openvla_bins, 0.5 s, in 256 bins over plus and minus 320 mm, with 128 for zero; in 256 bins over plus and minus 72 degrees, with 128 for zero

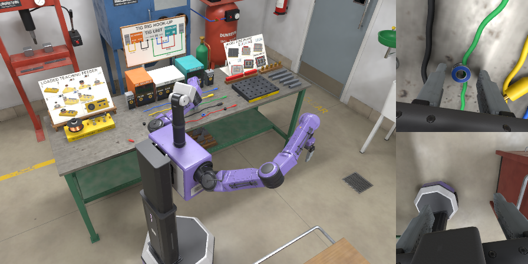R 521 109 1520, -1 76 65, 62 51 -59, 94. L -32 -194 2244, 0 75 66, -61 -52 60, 48. Base. Camera 2197, 0 -76 -65

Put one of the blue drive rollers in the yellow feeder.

128 128 128 128 128 128 255 128 130 130 128 128 128 21 128 128 128
